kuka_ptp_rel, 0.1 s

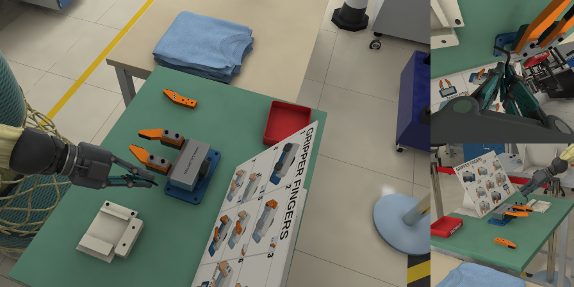R joints 153 23 20 121 14 9 -6, 776 -102 124, 68 41 -60, -1 83 56, 4. Torso joints 455. Camera 1060 -401 787, -21 55 -81, 92 38 2

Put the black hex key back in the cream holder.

PTP_REL {A1 0.88, A2 -1.51, A3 -1.86, A4 0.49, A5 -4.41, A6 -1.42, A7 -4.42}
GRIP(0.0)
